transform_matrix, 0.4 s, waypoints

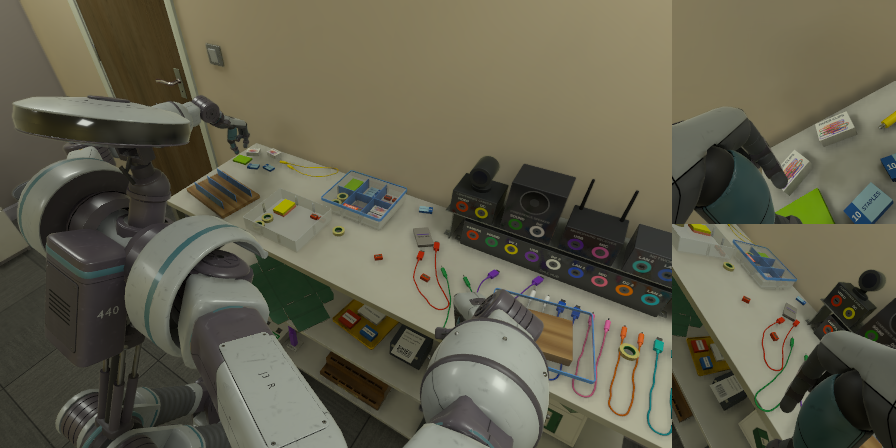R 392 -567 164, 1 -1 -100, 87 50 0, 19, tips 21 31 153, 23 86 155, 9 55 93. L 847 597 69, 1 0 -100, -99 -11 -1, 19, tips 21 -31 153, 22 -86 155, 9 -54 93. Base. Camera -162 -666 943, 60 46 -65, 58 -82 -5
right matrix: -0.495 0.869 0.007 0.392 0.869 0.495 -0.010 -0.567 -0.012 0.001 -1.000 0.164; gripper: 0.019; thumb: 0.021 0.031 0.153; index: 0.023 0.086 0.155; middle: 0.009 0.055 0.093
left matrix: 0.109 -0.994 0.007 0.847 -0.994 -0.109 -0.005 0.597 0.005 -0.006 -1.000 0.069; gripper: 0.019; thumb: 0.021 -0.031 0.153; index: 0.022 -0.086 0.155; middle: 0.009 -0.054 0.093
base: 0.000 0.000 0.000

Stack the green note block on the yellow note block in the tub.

right thumb: 0.022 0.031 0.153; index: 0.022 0.085 0.155; middle: 0.008 0.055 0.093
left matrix: 0.109 -0.994 0.009 0.846 -0.994 -0.109 -0.003 0.597 0.004 -0.008 -1.000 0.027; index: 0.022 -0.085 0.155
